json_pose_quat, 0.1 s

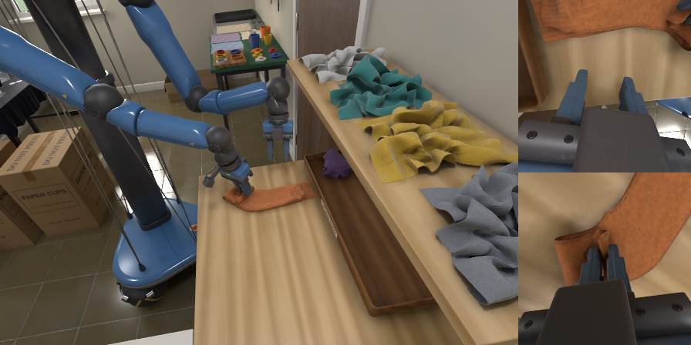R 528 249 32, 6 23 -97, 96 26 12, 11. L 514 402 84, 17 -16 -97, -68 -73 0, 42. Base. Camera 1118 -66 668, -64 41 -65, 59 80 -8
{"right": {"position": [0.528, 0.249, 0.032], "rotation": [0.047, -0.598, -0.792, -0.113], "gripper": 0.011}, "left": {"position": [0.514, 0.402, 0.084], "rotation": [0.045, 0.923, -0.365, 0.111], "gripper": 0.042}, "base": [0.000, 0.000, 0.000]}

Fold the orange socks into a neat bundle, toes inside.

{"right": {"position": [0.529, 0.249, 0.031], "rotation": [0.042, -0.597, -0.793, -0.113], "gripper": 0.037}}
